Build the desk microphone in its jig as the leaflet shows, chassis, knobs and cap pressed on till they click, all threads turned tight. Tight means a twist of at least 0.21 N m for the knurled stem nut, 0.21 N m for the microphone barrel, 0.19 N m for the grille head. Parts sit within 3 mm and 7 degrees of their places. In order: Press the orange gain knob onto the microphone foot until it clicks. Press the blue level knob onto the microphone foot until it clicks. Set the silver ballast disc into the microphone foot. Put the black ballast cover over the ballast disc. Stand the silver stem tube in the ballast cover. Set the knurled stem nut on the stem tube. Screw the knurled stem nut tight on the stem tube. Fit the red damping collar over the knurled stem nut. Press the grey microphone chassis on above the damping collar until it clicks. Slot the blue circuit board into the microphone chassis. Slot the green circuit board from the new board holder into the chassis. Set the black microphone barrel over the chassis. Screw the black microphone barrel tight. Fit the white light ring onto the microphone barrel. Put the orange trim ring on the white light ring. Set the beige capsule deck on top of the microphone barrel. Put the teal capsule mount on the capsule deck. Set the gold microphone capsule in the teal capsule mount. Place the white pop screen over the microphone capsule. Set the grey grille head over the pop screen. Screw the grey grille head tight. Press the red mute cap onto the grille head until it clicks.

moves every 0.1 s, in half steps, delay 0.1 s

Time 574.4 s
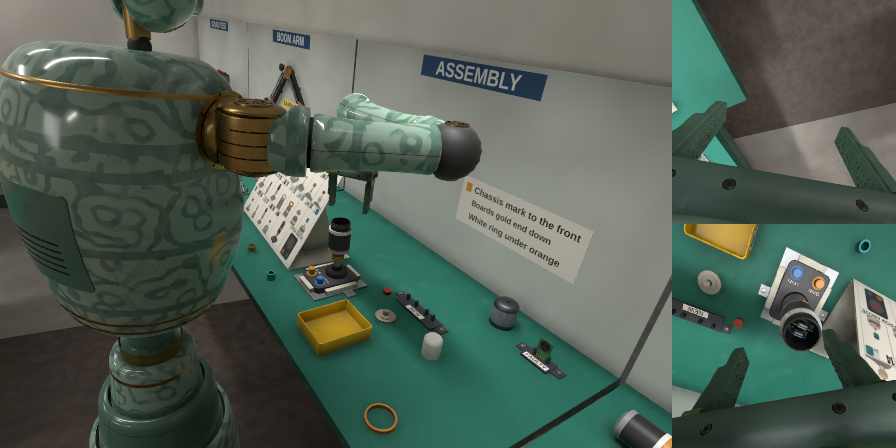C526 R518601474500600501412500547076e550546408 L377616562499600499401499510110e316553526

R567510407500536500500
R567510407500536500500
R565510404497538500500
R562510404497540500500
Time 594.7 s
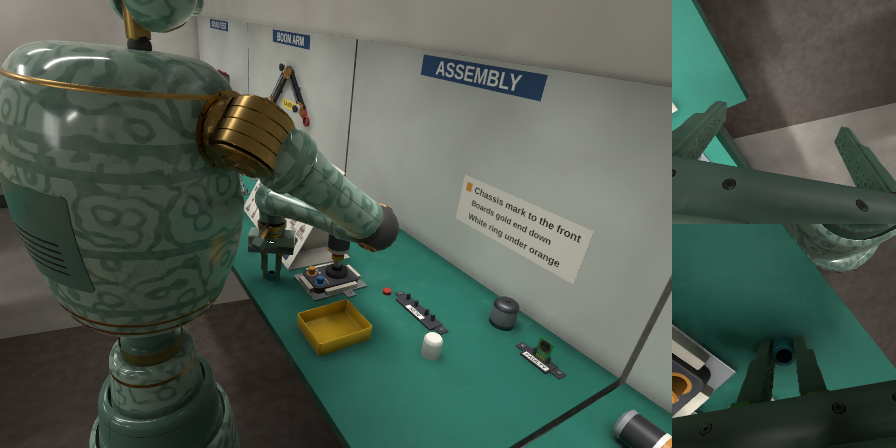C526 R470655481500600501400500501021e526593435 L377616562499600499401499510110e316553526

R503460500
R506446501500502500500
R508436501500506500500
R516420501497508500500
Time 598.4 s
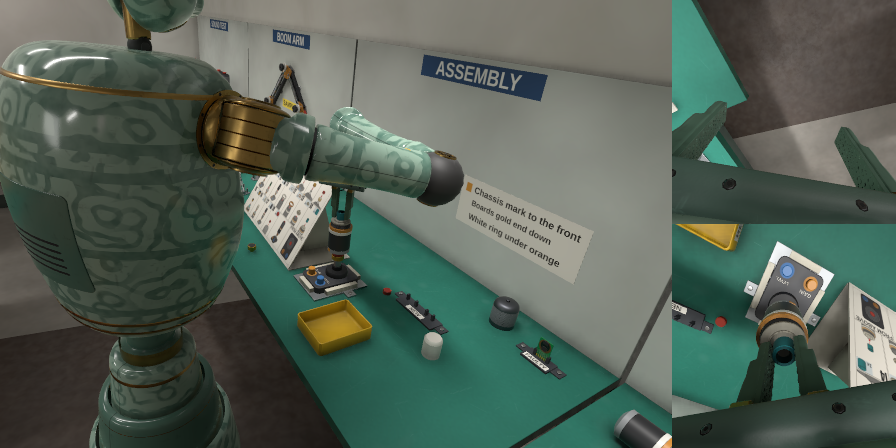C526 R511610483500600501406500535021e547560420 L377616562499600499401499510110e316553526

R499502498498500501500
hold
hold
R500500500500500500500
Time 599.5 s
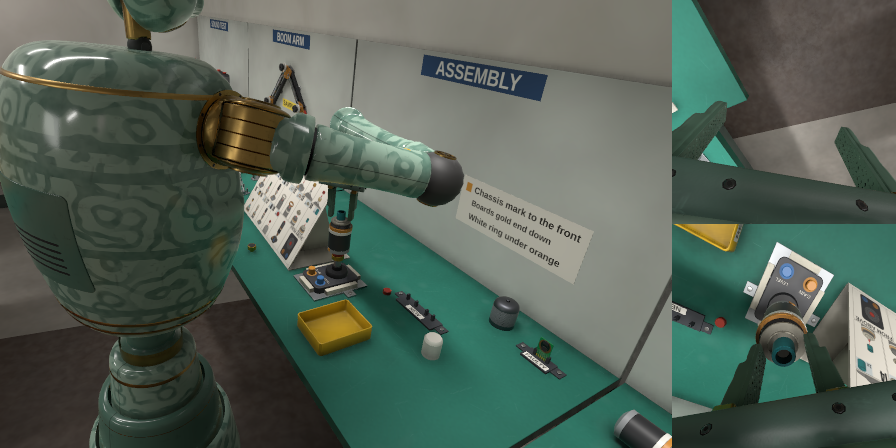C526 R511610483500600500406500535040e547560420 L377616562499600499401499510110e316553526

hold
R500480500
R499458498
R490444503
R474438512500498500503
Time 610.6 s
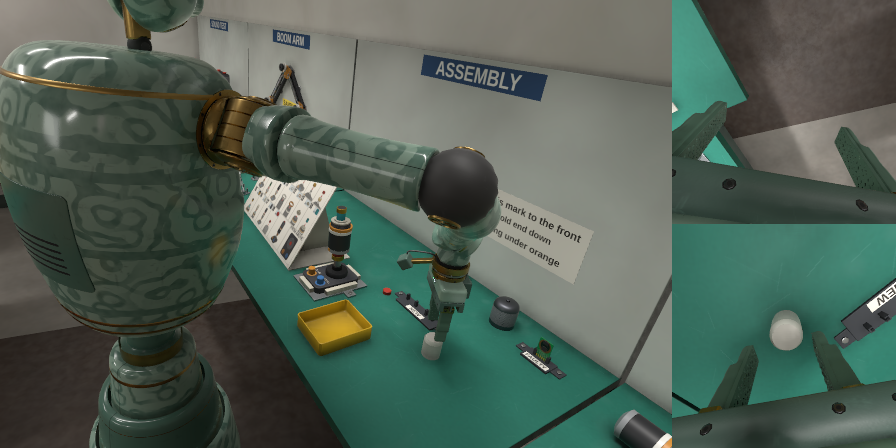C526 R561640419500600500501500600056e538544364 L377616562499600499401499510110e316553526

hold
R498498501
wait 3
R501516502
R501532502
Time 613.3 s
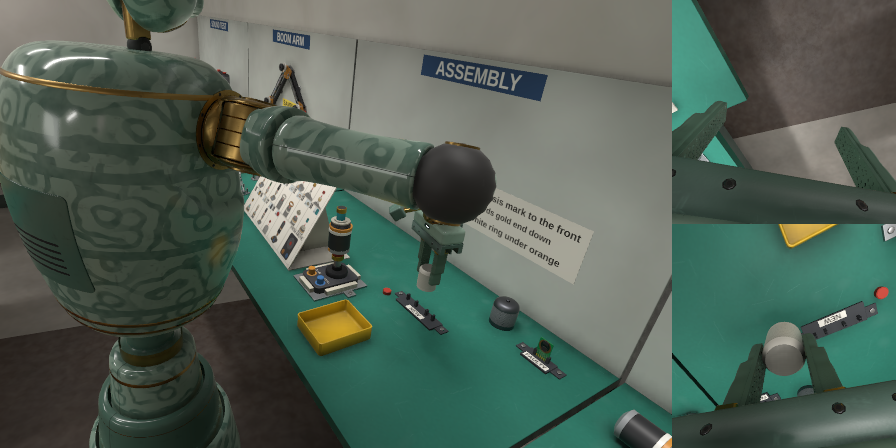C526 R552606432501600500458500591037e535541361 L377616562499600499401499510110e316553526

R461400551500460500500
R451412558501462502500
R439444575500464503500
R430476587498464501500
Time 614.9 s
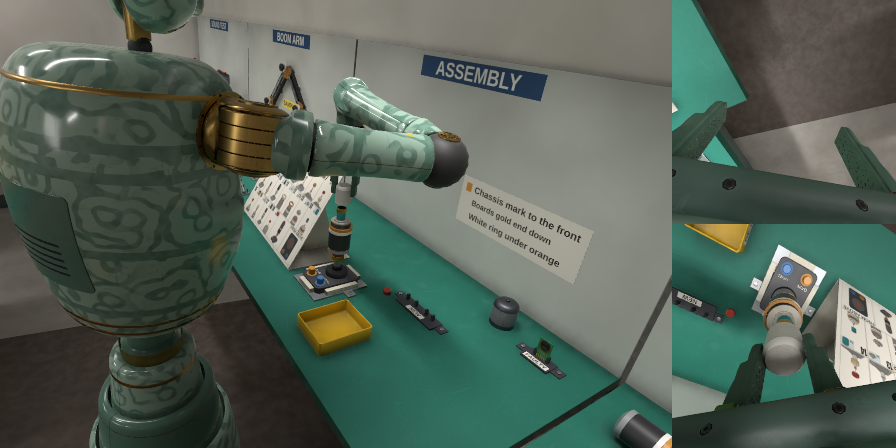C526 R512595484500600500406500535037e548553422 L378616562499600499401499510110e316553526

R499500498
hold
R499502498
R498506497
R498508497
R500508497
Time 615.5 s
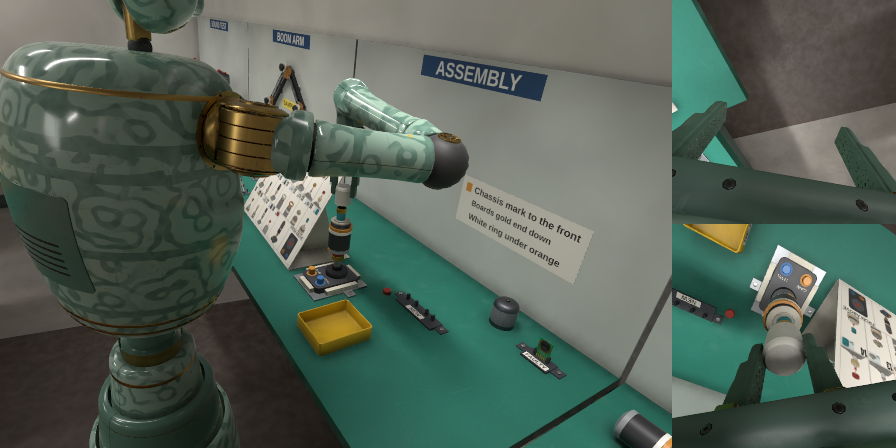C526 R511596483500600500406500535037e548553422 L377616562499600499401499510110e316553526

R502510499
R500510500e497514500
R499510498
R499510498
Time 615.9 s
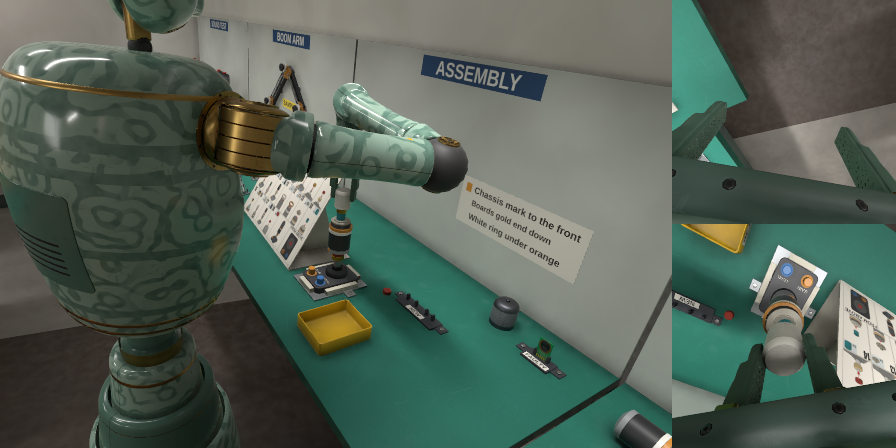C526 R511598483500600500407500535037e548556421 L377616562499600499401499510110e316553526

R499512498
R500510500
R500510500
R500510500
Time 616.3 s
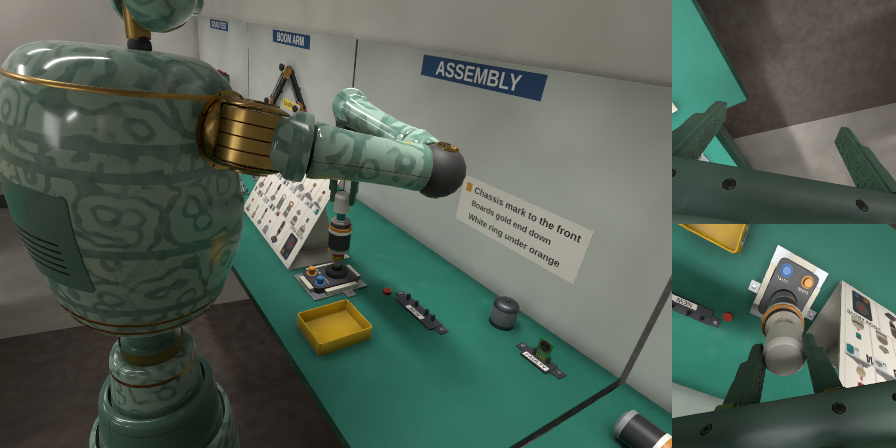C526 R511601483500600500407500536037e547557421 L377616562499600499401499510110e316553526

R500510500
R499510498
R499510498
R499510498
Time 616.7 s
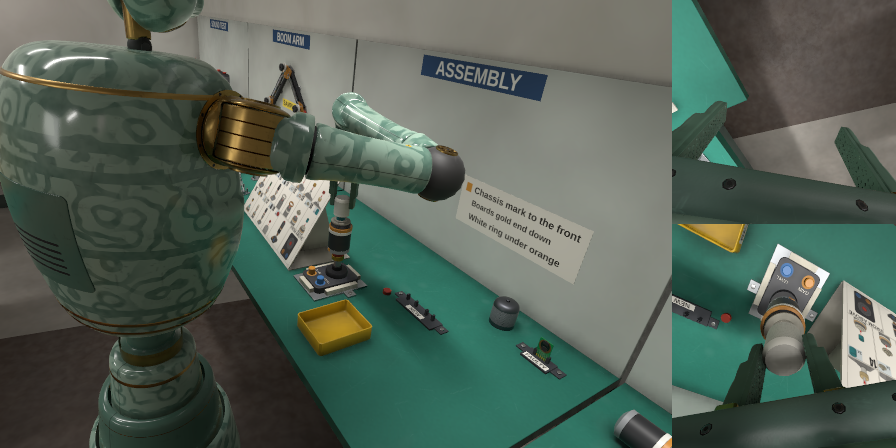C526 R511603483500600500406500535037e547559421 L377616562499600499401499510110e316553526

R500510500
R500512500
R500512500
R499510498
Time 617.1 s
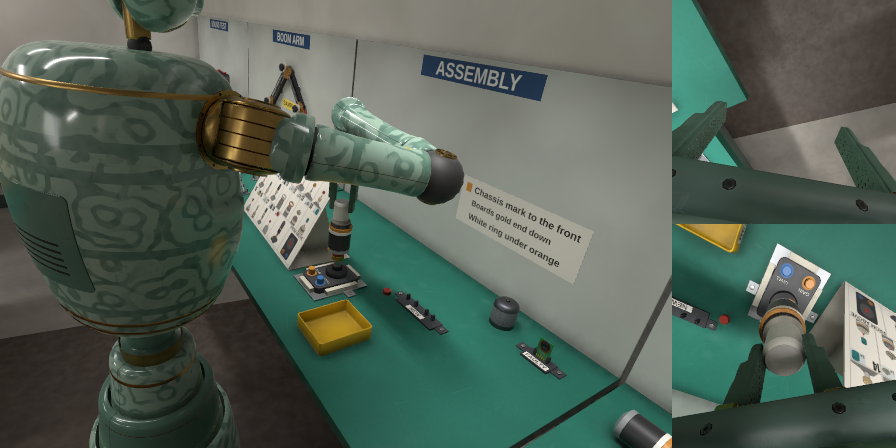C526 R511606483500600500407500536037e547560421 L377616562499600499401499510110e316553526

R499506498
hold
hold
R500500500
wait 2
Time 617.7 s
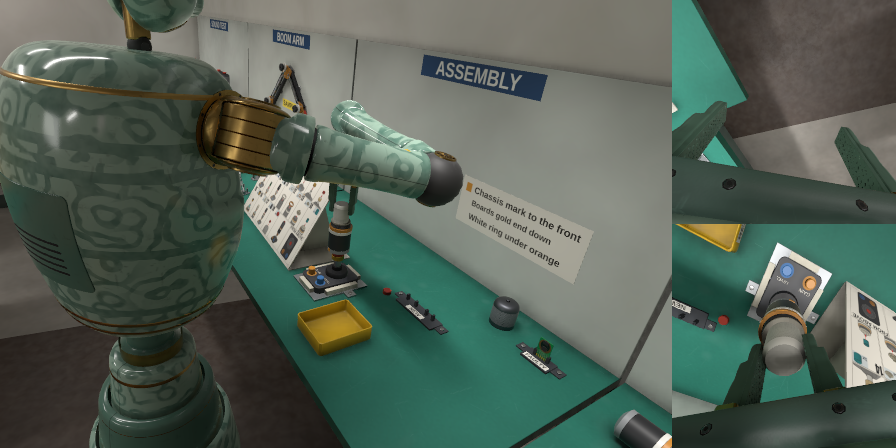C526 R511607483500600500407500535037e547561421 L377616562499600499401499510110e316553526

hold
R499500498500500500519
hold
hold
R500498500
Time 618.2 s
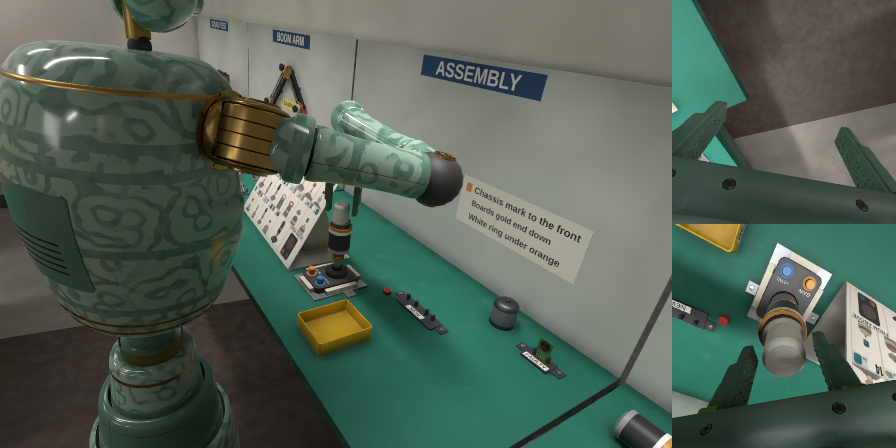C526 R511607483500600500407500535056e547561421 L377616562499600499401499510110e316553526

R500494500
R500482500
R500468497
R500454497
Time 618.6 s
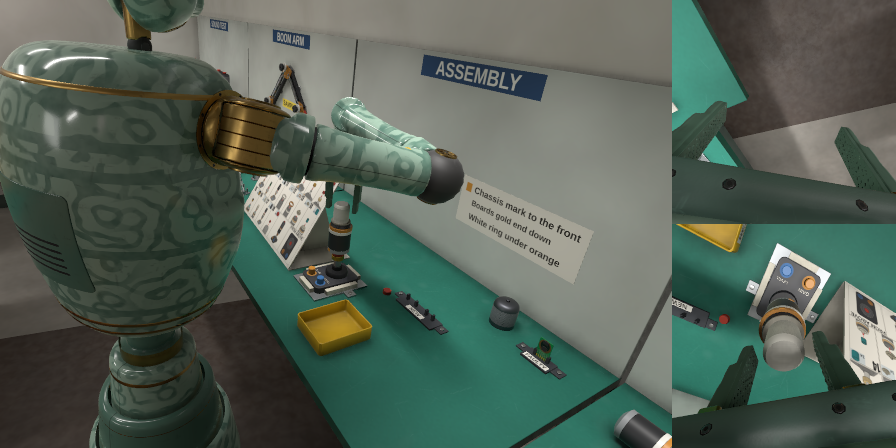C526 R511603483500600500406500535056e547558421 L377616562499600499401499510110e316553526

R500448500
R500456500
R500470500
R500486500
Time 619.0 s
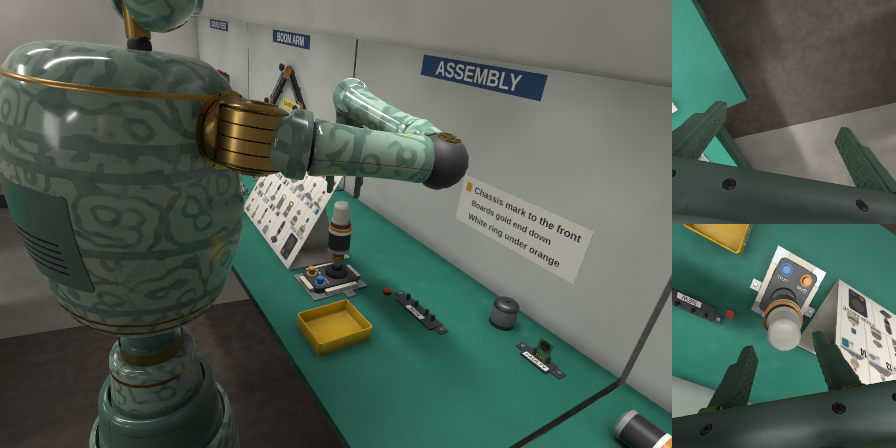C526 R511594483500600500407500536056e548552422 L377616562499600499401499510110e316553526

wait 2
R499498498
hold
B501493500
B503480501
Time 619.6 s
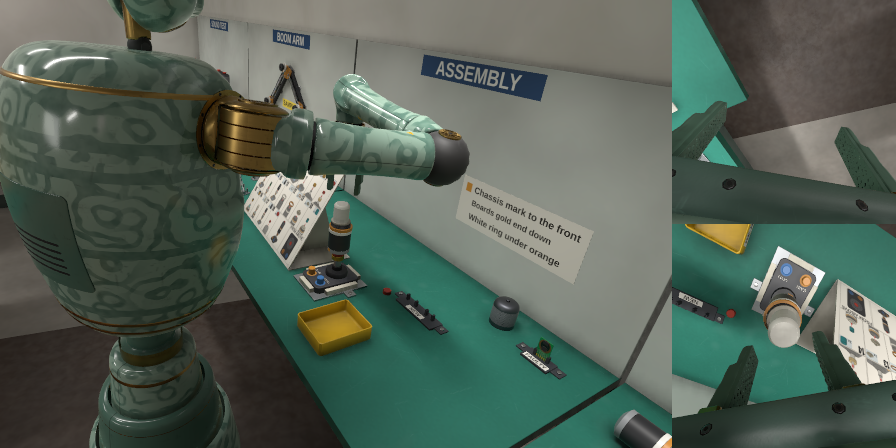C526 R511593483500600500407500535056e549552422 L378616562499600499401499510110e317553526

B505466502
B505459503
B505459502
B504468502
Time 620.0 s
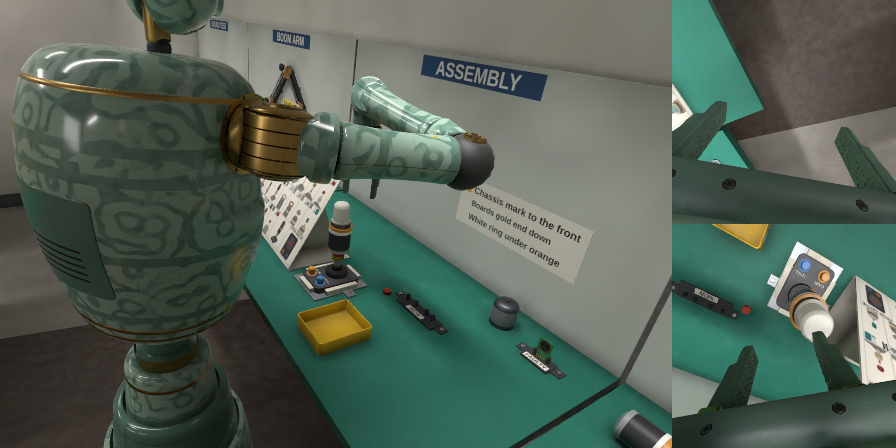C526 R525594478500600500406500535056e564552416 L391616556499600499400499510110e331553519

B502484501
R494498502
hold
hold
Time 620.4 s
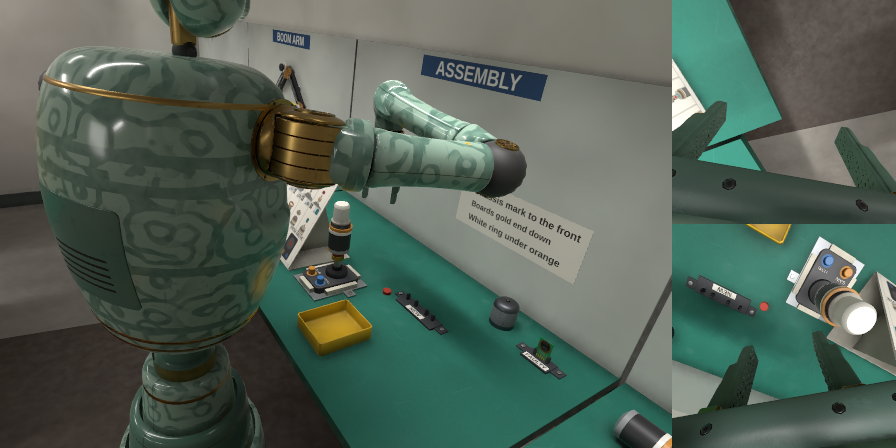C526 R530593476500600500406500535056e568552415 L396616554499600499400499510110e335553517

hold
hold
hold
hold
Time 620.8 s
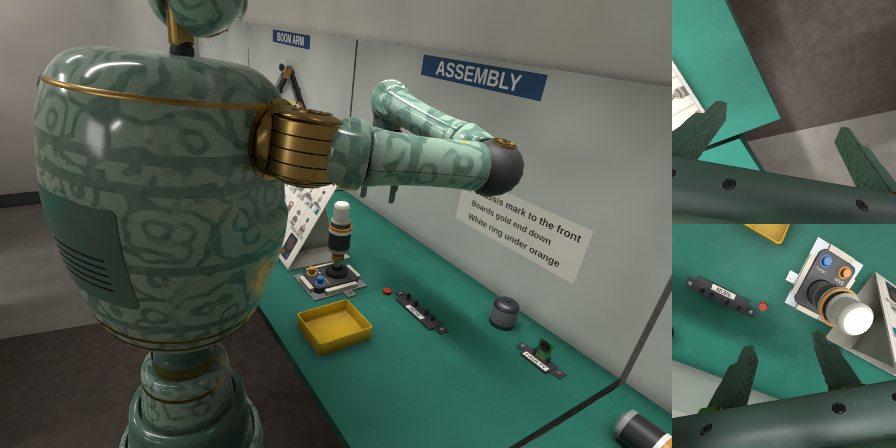C526 R531593476500600500406500535056e568552415 L396616554499600499400499510110e335553517

hold
hold
R521510494500504500520
R542520489502508499500
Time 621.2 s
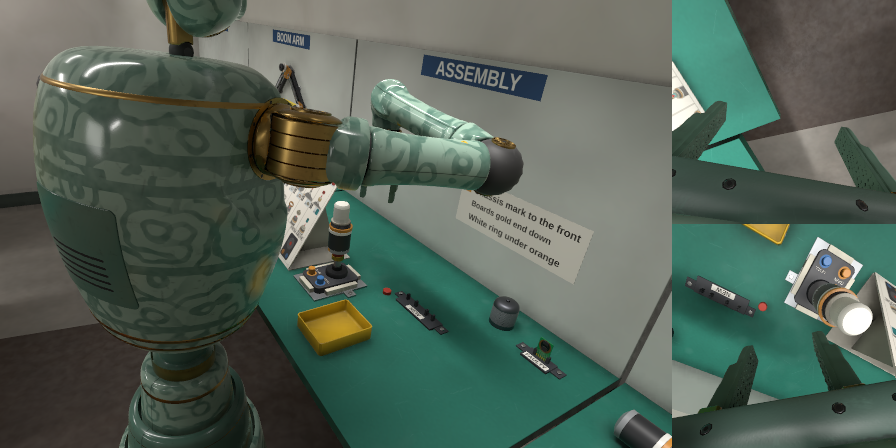C526 R531594475500600500406500535056e568552413 L396616554499600499400499510110e335553517

R563532480502512499500
R581540474500514500500
R591544471500518500500
R594546469502518499500
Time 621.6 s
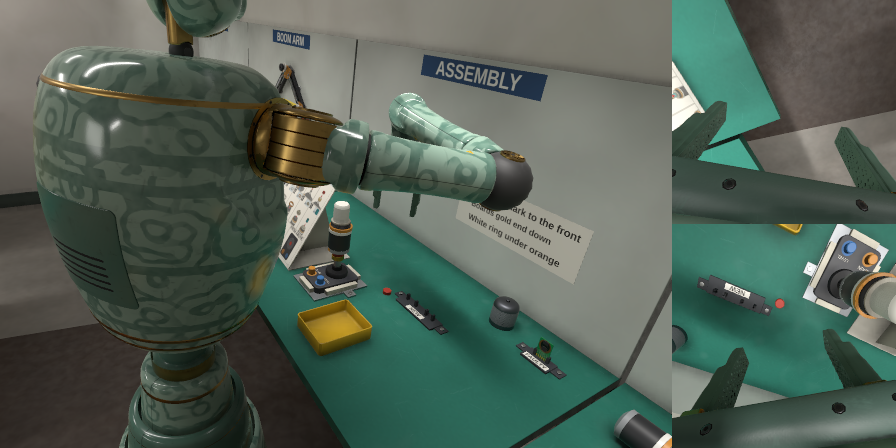C526 R549603470500600501411500546076e569556400 L396616554499600499400499510110e335553517

R594548469502518499500
R597546469500518500500
R597546469499518498500
R597548469500518497500
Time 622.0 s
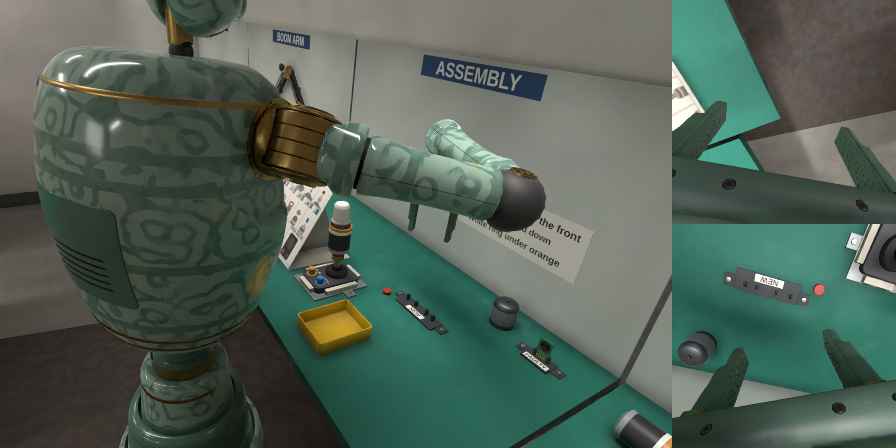C526 R570613463500600501418500557076e568557390 L396616554499600499400499510110e335553517

R594548469502518499500
R595546470500518500500
R595546470500520500500
R594548471502520499500
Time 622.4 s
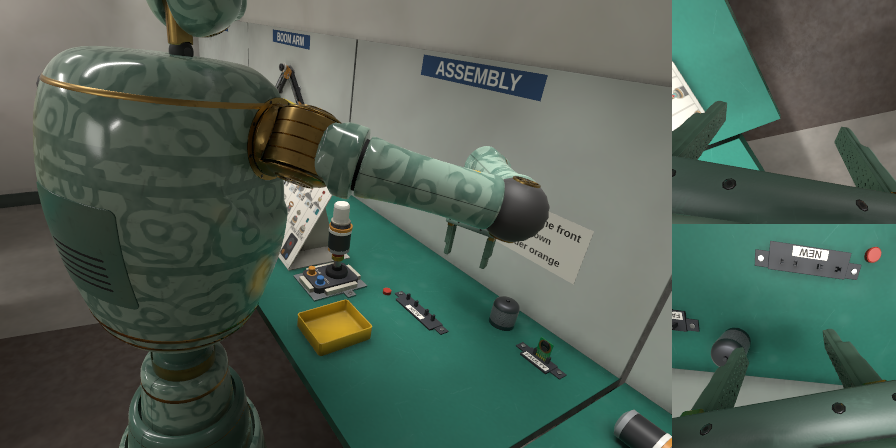C526 R588623457500600501426499567076e567560387 L396616554499600499400499510110e335553517

R588544473500516497500
R577540476500514497500
R559530482502512499500
R540520490502508499500
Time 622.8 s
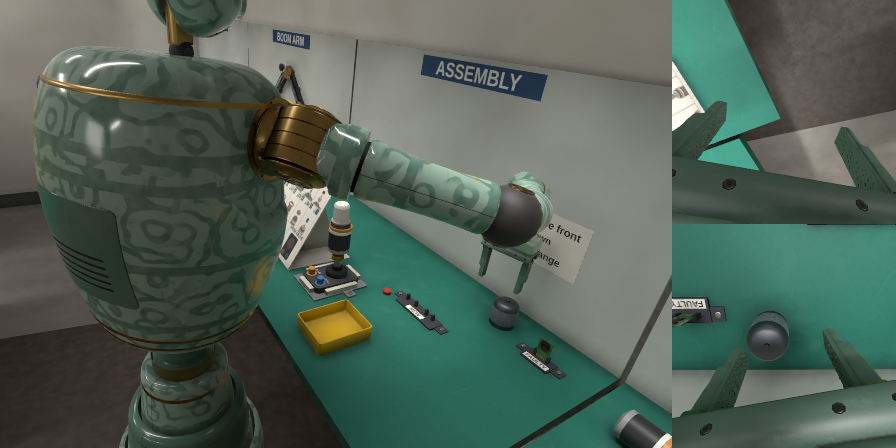C526 R607632450500600501434499576076e567563391 L396616554499600499400499510110e335553517

R519508495499504498500
R504502499
hold
hold
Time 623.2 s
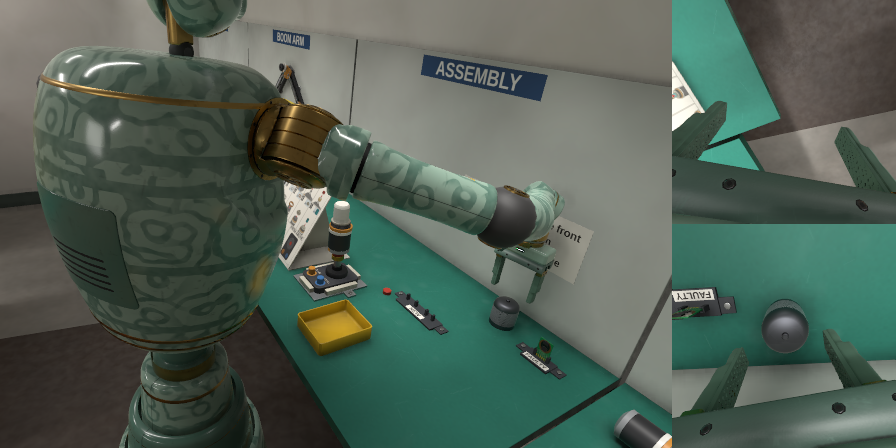C526 R611634449500600500436500577076e567564393 L396616554499600499400499510110e335553517

R498522501
R498546501
R498558501
R498558501
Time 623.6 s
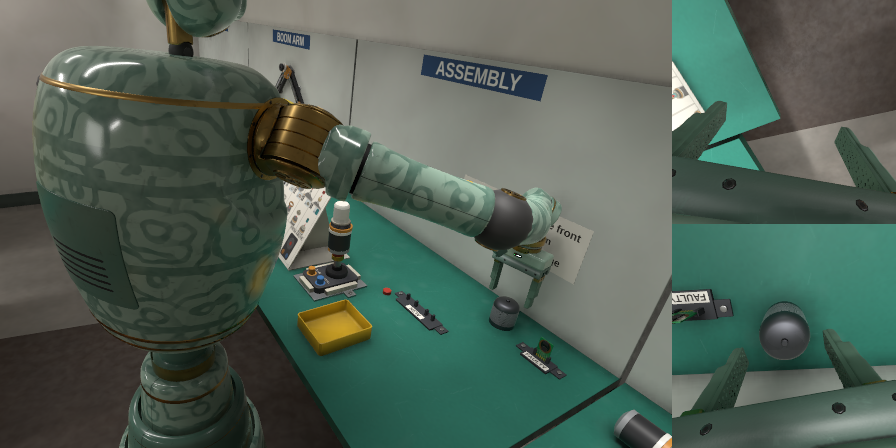C526 R611641449500600500436500577076e566568395 L396616554499600499400499510110e335553517

R498550501502500499500
R499538498
R499520498
R500504500500500500469
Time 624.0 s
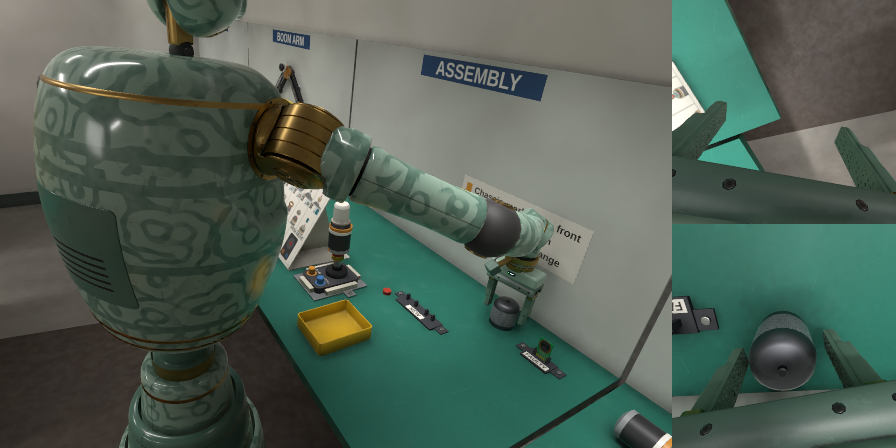C526 R610651449501600501437500577076e565572398 L396616554499600499400499510110e335553517

R500498500
hold
hold
R500496500
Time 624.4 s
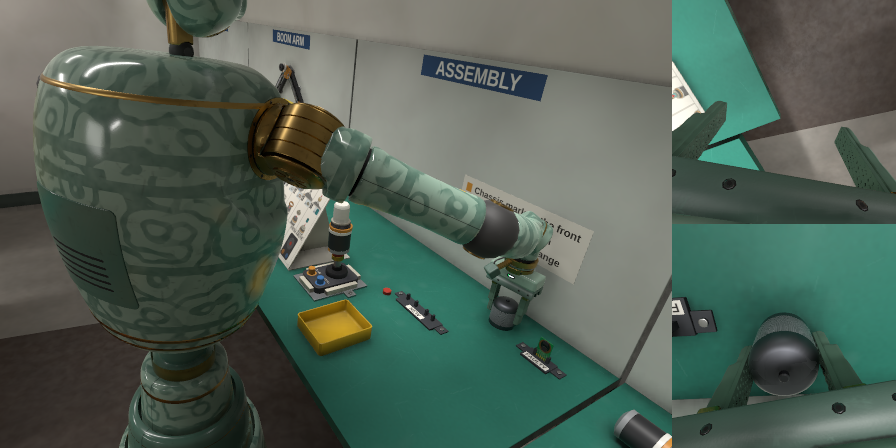C526 R610651449500600501437500577057e565572398 L396616554499600499400499510110e335553517

R499478498
R496456498500498500500
R489446498500482500500
R480442500500462500500
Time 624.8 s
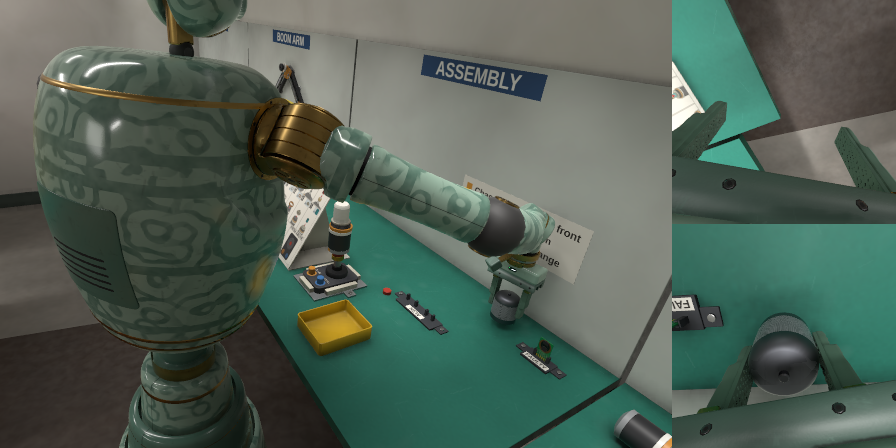C526 R609642449501600501429500571057e566568394 L396616554499600499400499510110e335553517

R470432500501444502500
R463420498501432502500
R460414497500426500500
R458412497498422501500
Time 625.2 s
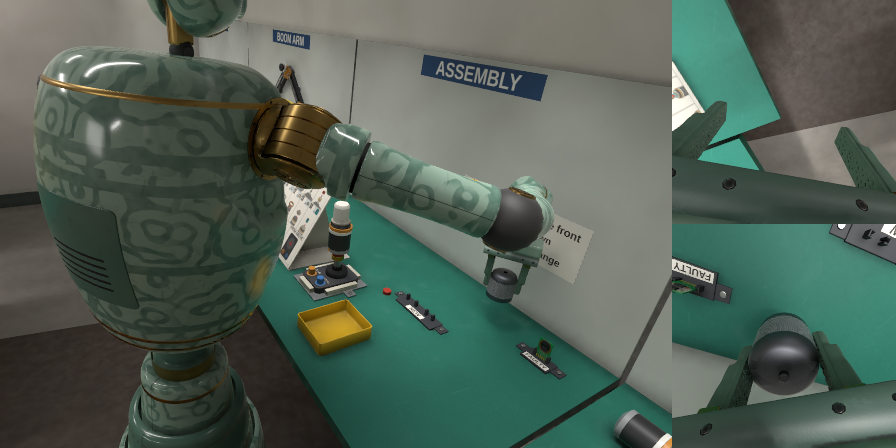C526 R601624449501600502404501527057e567561385 L396616554499600499400499510110e335553517

R456412498498422501500
R457416500498422501500
R459420499498422501500
R459426499498422501500
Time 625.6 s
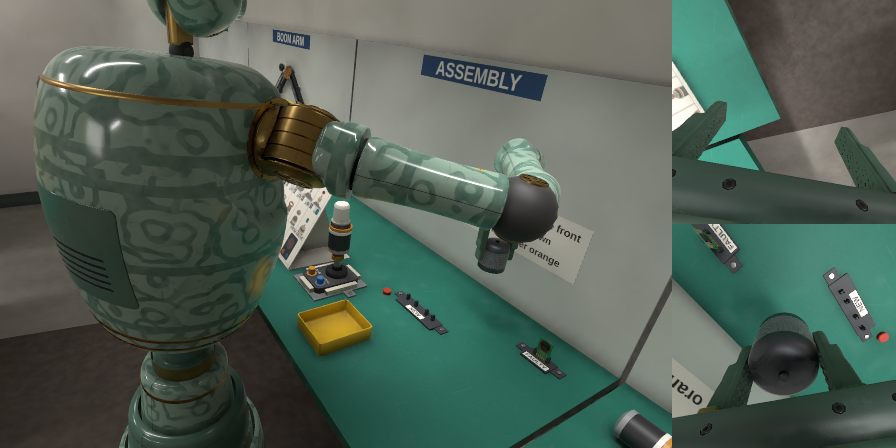C526 R592609449501600501403501475057e567554380 L396616554499600499400499510110e335553517

R458434501500422500500
R457438503501424502500
R452442504500428503500
R444446505498432501500
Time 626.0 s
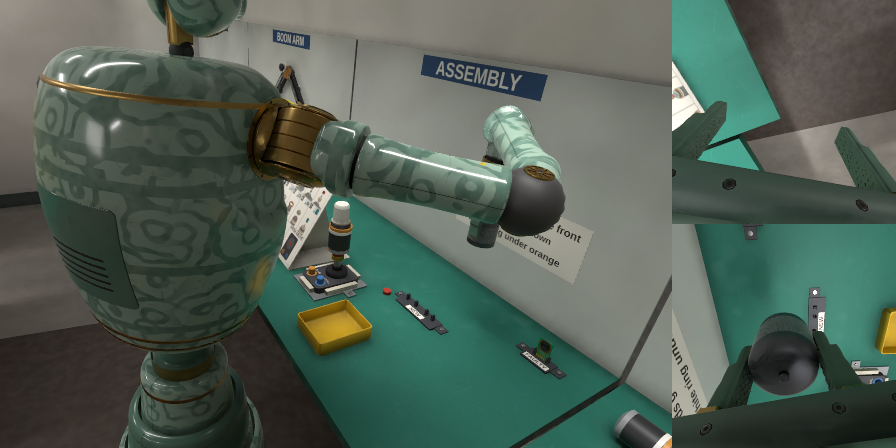C526 R583595449500600501432501427057e567551379 L396616554499600499400499510110e335553517

R427454510500430500500
R412464514500424500500
R406480519498422501500
R405492524498422501500
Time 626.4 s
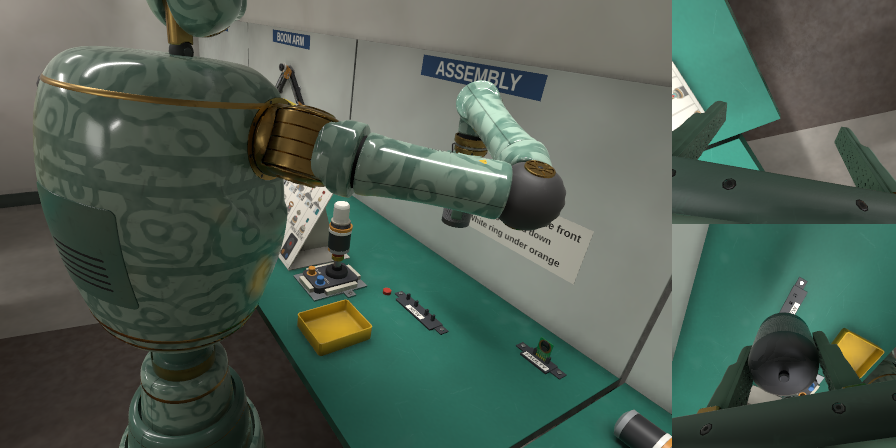C526 R565587453501600501481501402057e568551382 L396616554499600499400499510110e335553517

R406498529498422501500
R407500533501422502500
R411500538501424502500
R411502542500424500500e501512577
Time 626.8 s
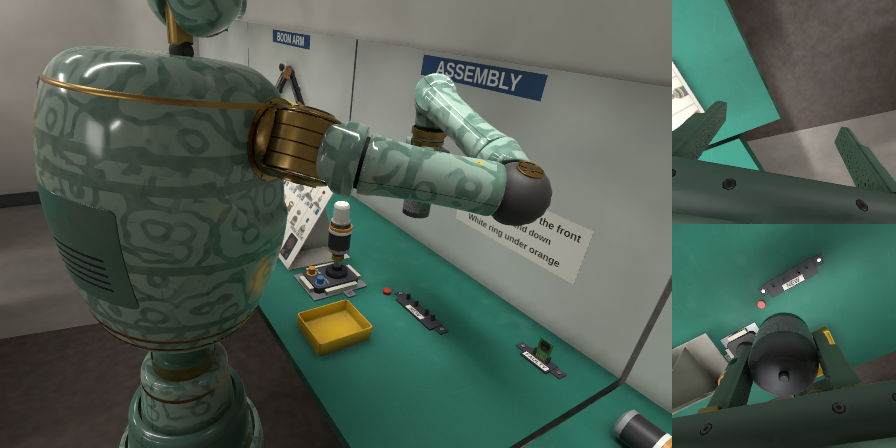C526 R545587460501600501539501408057e569555395 L396616554499600499400499510110e335553517

R415504547500424500500e495508586
R416506549501424502500e489506588
R419510552500424503500e483506591
R424512553500424500500e478508587
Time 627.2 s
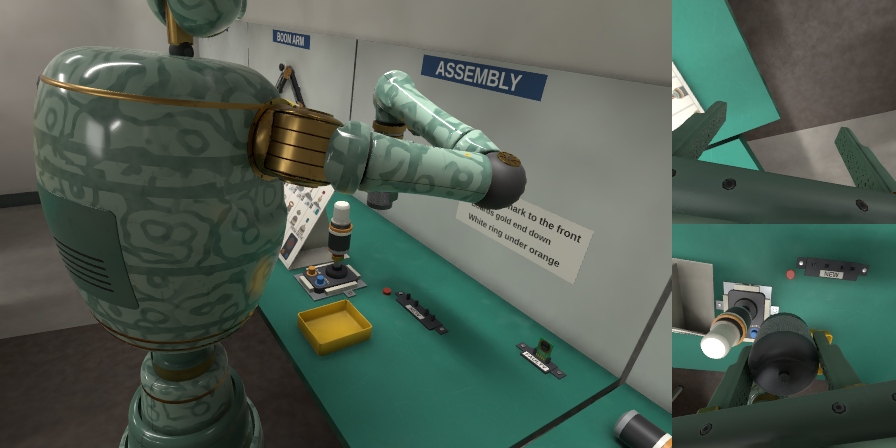C526 R527589471500600500584500445057e567556415 L396616554499600499400499510110e335553517

R429512552500428500500e471514585
R434512548501436502500e470512576
R451510538501450502500e474510555
R467506525501466502500
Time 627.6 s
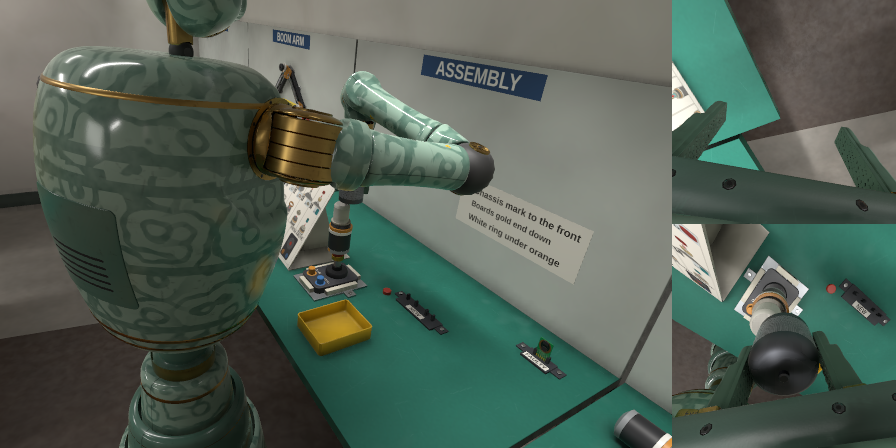C526 R513592482501600500600499491057e561558431 L396616554499600499400499510110e335553517

R484502512501484502500
hold
hold
hold
R499500498
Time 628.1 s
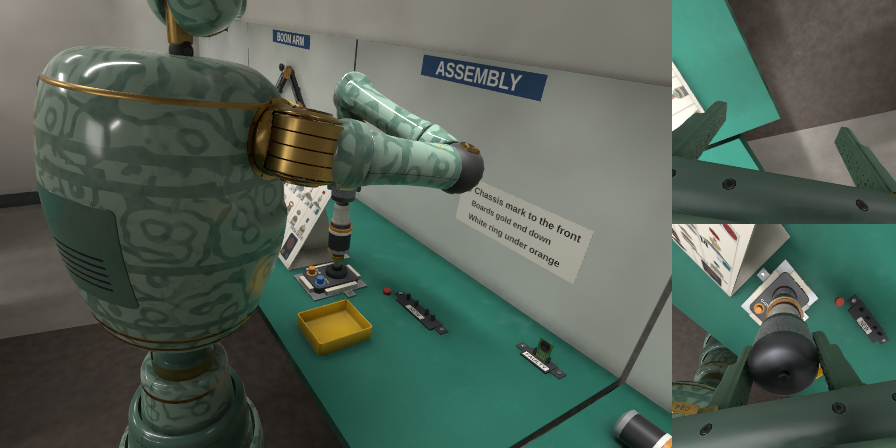C526 R511592483500600501600500498057e560559434 L396616554499600499400499510110e335553517

hold
hold
R500500497
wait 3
R500502500
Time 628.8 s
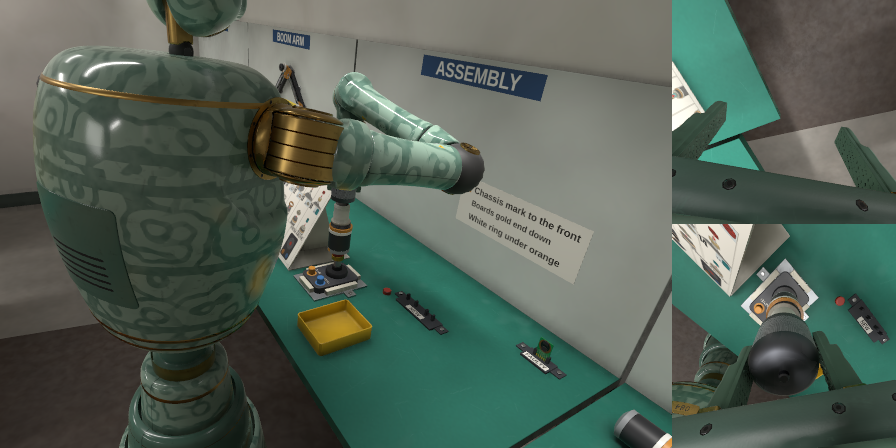C526 R511592483500600501600500498057e560559434 L396616554499600499400499510110e335553517

R500504500502500499500
R500508500
R500510500
R500510500
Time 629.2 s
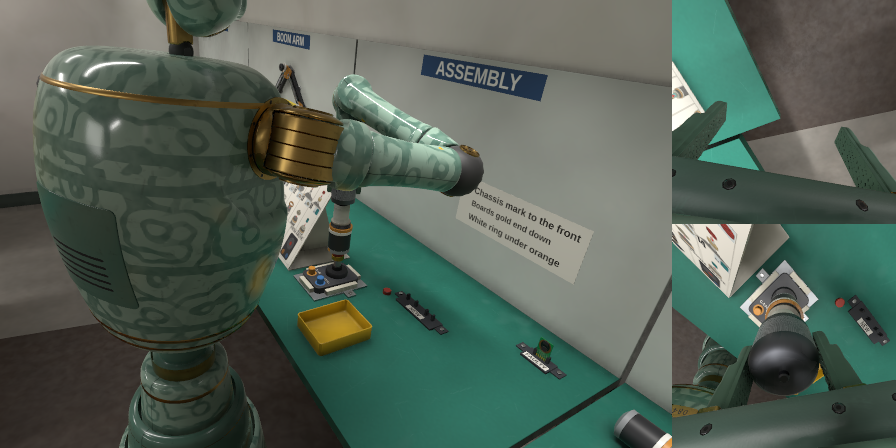C526 R511595483500600501600500498057e560561433 L396616554499600499400499510110e335553517

R500508500
R499510498
R499510498
R499510498
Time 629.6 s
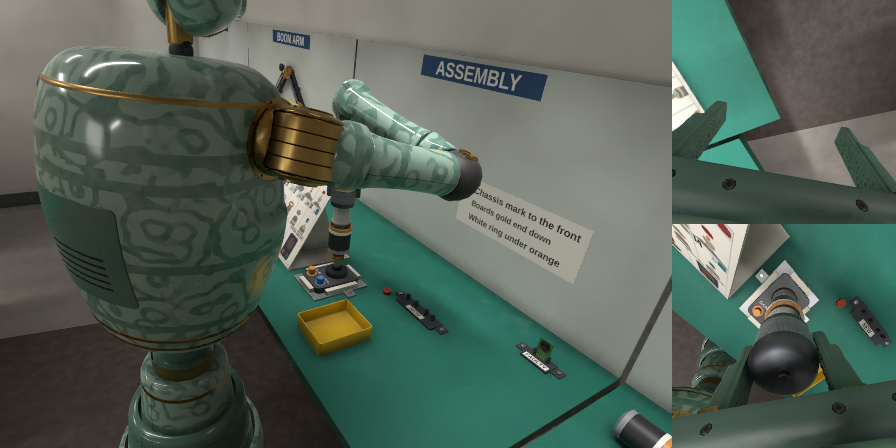C526 R511597483500600501600500498057e559563433 L396616554499600499400499510110e335553517

R500510500
R502510499
R502510499
R499510498
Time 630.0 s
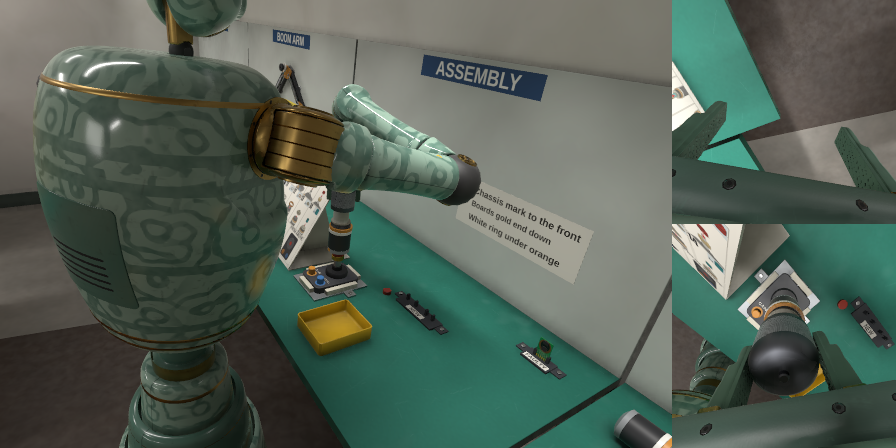C526 R512599483500600501600500498057e559565432 L396616554499600499400499510110e335553517

R500510500
R500510500
R499510498
R499508498
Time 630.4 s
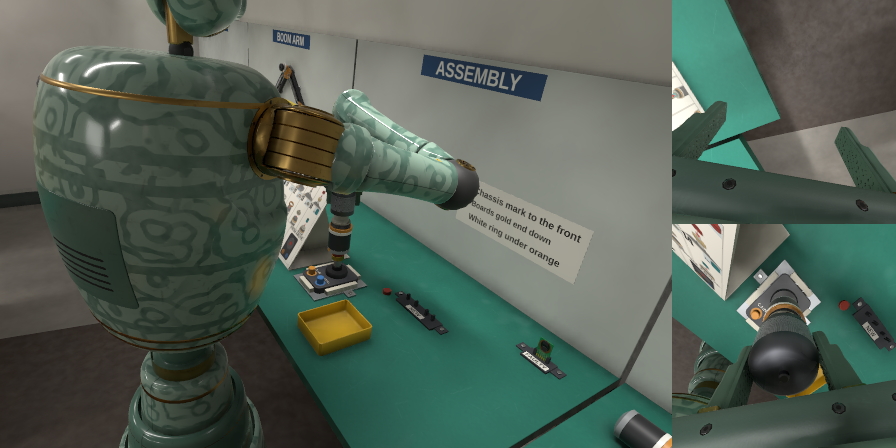C526 R511602483500600501600500498057e559567432 L396616554499600499400499510110e335553517

R500508500
R500510500
R499510498
R500510500
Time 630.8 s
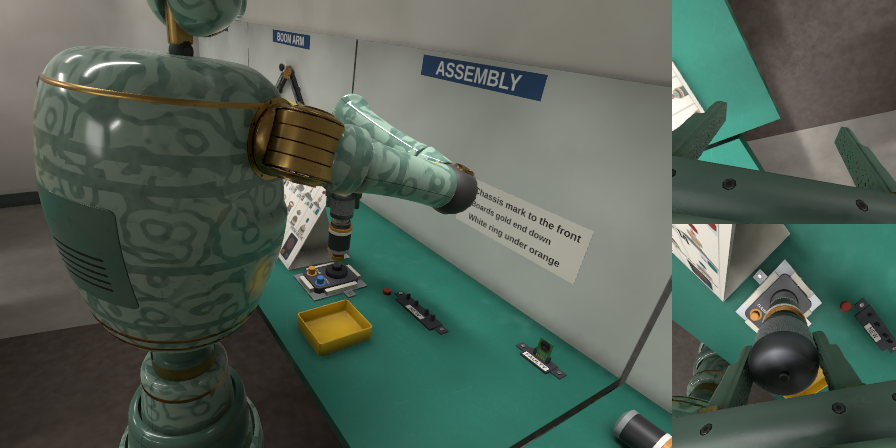C526 R511604483500600501600500498057e558569431 L396616554499600499400499510110e335553517

R500510500
R499510498
R499510498
R502510499
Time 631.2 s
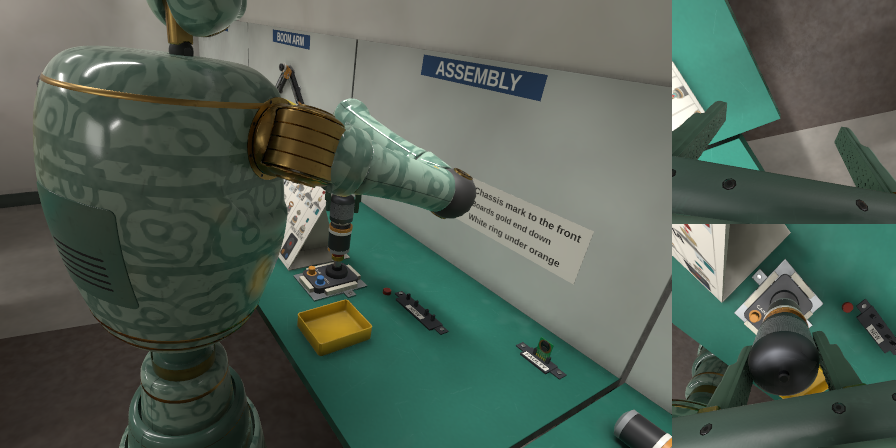C526 R511606483500600501600500498057e558571431 L396616554499600499400499510110e335553517

R502510499
R500510500
R500510500
R499506498
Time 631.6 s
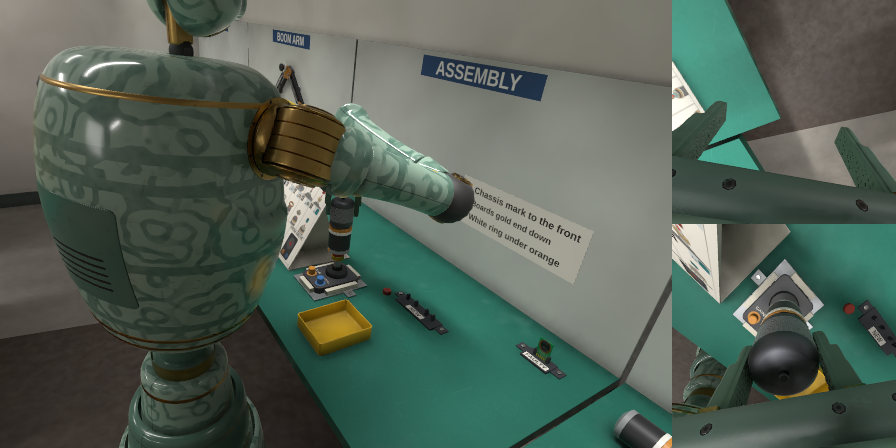C526 R511609483500600501600500498057e557573430 L396616554499600499400499510110e335553517

R500498500
hold
hold
hold
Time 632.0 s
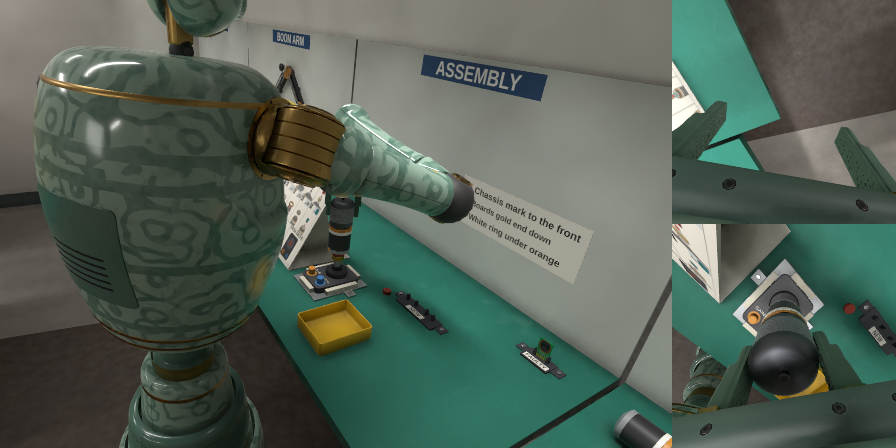C526 R511609483500600501600500498057e557573430 L396616554499600499400499510110e335553517

hold
hold
R500500500500508500500
R500500500500520500500
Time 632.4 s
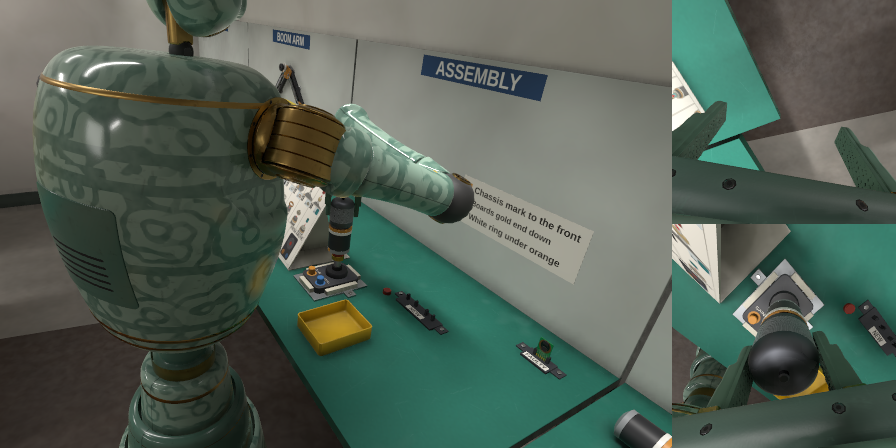C526 R511609483500600501600500496057e557573430 L396616554499600499400499510110e335553517

R500500500500554500500
R500500500500588500500
R500500500501604502500e510474500
R500500500501606502500
